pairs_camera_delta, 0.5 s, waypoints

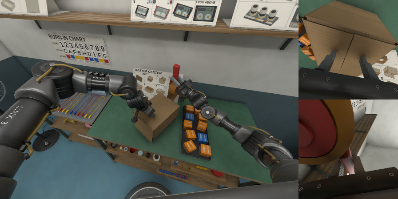R 152 -138 669, -66 -73 17, -72 57 -39, 23. L 1 81 680, 29 39 87, -73 -50 47, 64. Base. Head -5 47. Camera 758, 0 -69 -73

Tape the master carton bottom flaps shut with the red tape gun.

R: position x=-4 y=-22 z=-27 rotation rx=-0.9 ry=-0.8 rz=+0.0 grip=-23 | L: position x=+0 y=+3 z=+4 rotation rx=-0.2 ry=+0.1 rz=+0.0 grip=-1 | head pan=-0.1 tilt=+0.0
